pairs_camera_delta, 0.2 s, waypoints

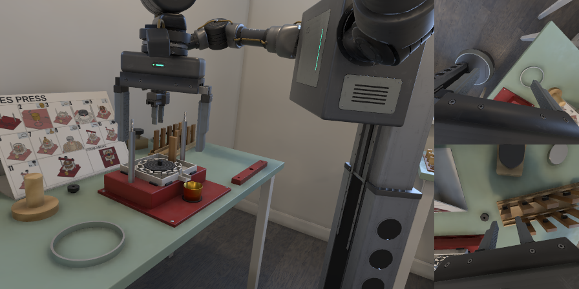R -253 -101 1244, -9 96 27, 35 -23 91, 37. L -84 -10 443, -9 96 27, -98 -13 12, 110. Base. Camera 1174, 9 -96 -27

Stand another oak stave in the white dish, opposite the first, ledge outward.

R: position x=-5 y=+36 z=+10 rotation rx=-0.4 ry=+0.4 rz=+0.3 | L: position x=+0 y=+0 z=+0 rotation rx=+0.0 ry=+0.4 rz=+0.3 | base forward=+0 left=+0 turn_left=+0.0
